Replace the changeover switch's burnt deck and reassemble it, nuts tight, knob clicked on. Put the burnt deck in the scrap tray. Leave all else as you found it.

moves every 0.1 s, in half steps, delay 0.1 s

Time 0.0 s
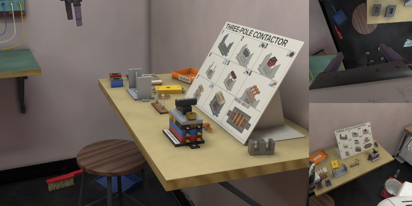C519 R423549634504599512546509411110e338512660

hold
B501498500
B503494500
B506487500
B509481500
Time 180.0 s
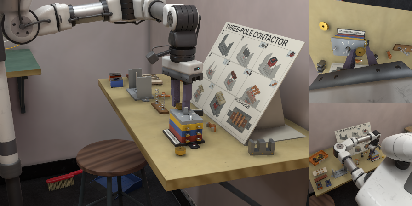C519 R516588498500600500433500574032e480529582

R500500500500382500500
R500500500500382500500
R500500500500384500500
R500500500500384500500
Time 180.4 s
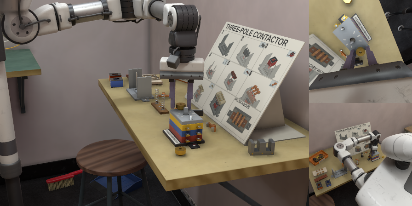C519 R516588498500600500400500499032e480527582

R500500500500384500500
R500500500500384500500
R500500500500384500500
R499500502500384500500
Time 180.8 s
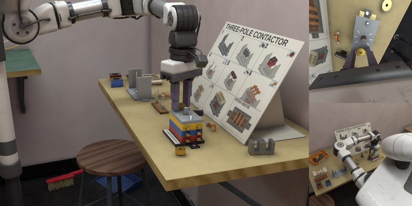C519 R516588498500600499434499425032e479524581

R500500500500384500500e499488497
R500500500502384501500
R500500500502384501500
R500498500500384500500
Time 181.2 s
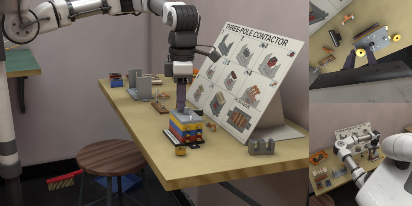C519 R516588498500600500511500401032e479521581

R500500500500384500500
R500500500500384500500
R500500500500384500500e498484495
R498500499500390500500
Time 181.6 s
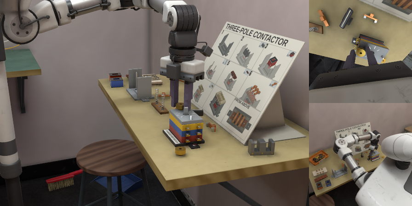C519 R516588499500600500581500442032e478517580

R500500500500430500500
R500500500500472500500
R500500500
R500500500502500501482
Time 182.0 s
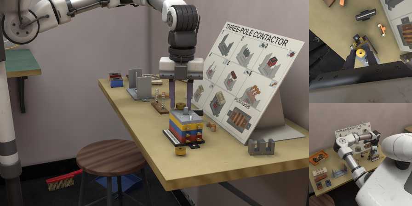C519 R516588498500600499600500490032e478514580

hold
hold
R500500500
hold
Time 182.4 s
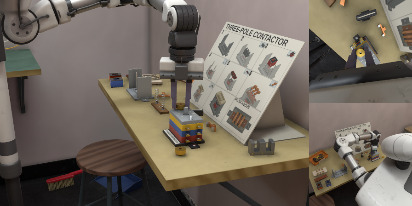C519 R516588498500600500600500490024e478514579

hold
R500500500500546500500
R500500500498594499500
R500500500498616499500
R500500500500616500500
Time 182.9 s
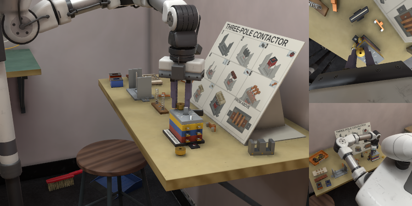C519 R516588498500600500591500459024e478516580

R500500500499616502500
R500500500499616502500
R499500502499616502500
R497500501499616502500
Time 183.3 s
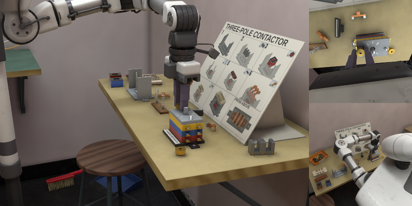C519 R516588498500600500531500405024e479520580

R497500501499616502500
R499498502499616502500
R499498502499616502500
R499498504499616502500
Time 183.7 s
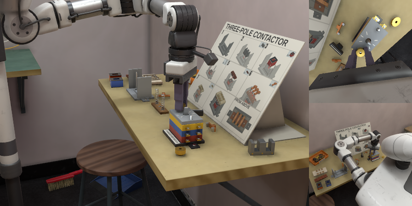C519 R516588498501600500450500413024e479523581

R499498504499616502500
R499498504499616502500
R499498504499616502500
R500498504500616500500
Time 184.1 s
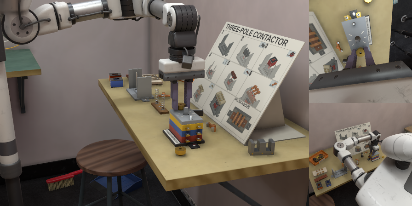C519 R516588498501600500402501479024e480526582

R500498504500616500500
R500498504502616501500
R500498504502616501500
R503498503500616500500
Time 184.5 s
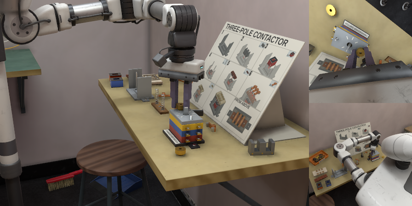C519 R516588498500600499419501559024e480529582

R503498503500616500500
R503498503500616500500
R503498503500616500500
R503498503500610500500e502516501
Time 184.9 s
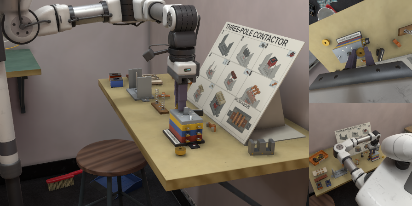C519 R516588498500600499489501599024e480531582

R503498503500584500500
R504498501500556500500
R504498501500542500500
R502498501500538500500
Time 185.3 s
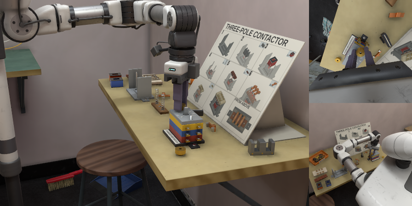C519 R516588498500600500549500587024e480533582

R502498501500538500500
R502498501500536500510
R502498501500522500508
hold
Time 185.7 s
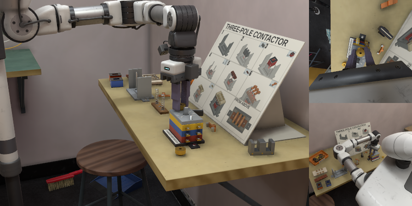C519 R516588498500600500571500570024e480533582

hold
R500498500500500500500
R500500500
hold
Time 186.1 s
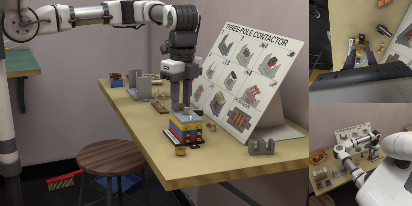C519 R516587498500600500574500567032e480533582

hold
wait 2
R500500500500454500500
R500500500500406500500
R500500500500384500500
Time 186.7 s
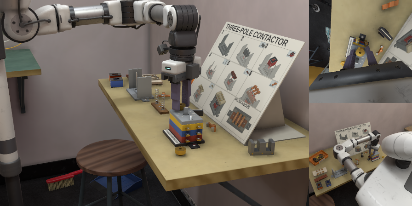C519 R516588498500600500558500582032e480533582

R500500500500384500500
R500500500500384500500
R500500500500384500500
R500500500500384500500e500498500
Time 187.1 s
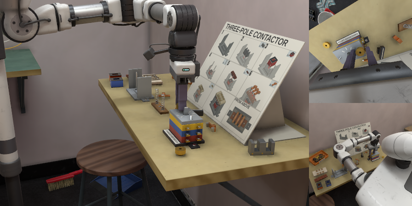C519 R516588498500600500478500598032e480531582

R500500500500384500500
R500500500500384500500
R500500500500384500500
R500500500500384500500
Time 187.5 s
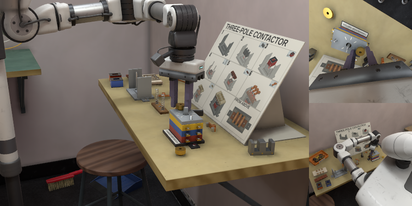C519 R516588498500600500413500549032e480530582

R500500500500384500500
R500500500500384500500
R500500500500384500500e500498500
R500500500500384500500
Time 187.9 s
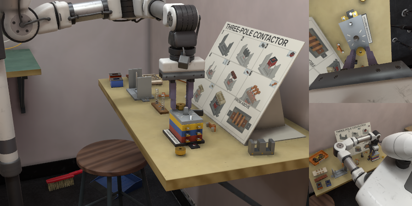C519 R516588498500600500405500469032e480527582

R500502500500382500500
R500500500500382500500
R500500500500384500500
R500500500500384500500
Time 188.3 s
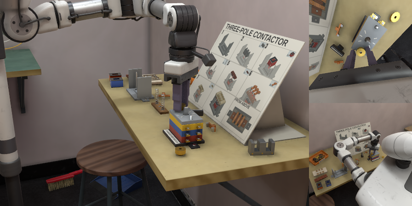C519 R516588498500600500460500408032e480526582

R500500500500384500500
R500500500500384500500
R500500500500384500500
R500500500500384500500
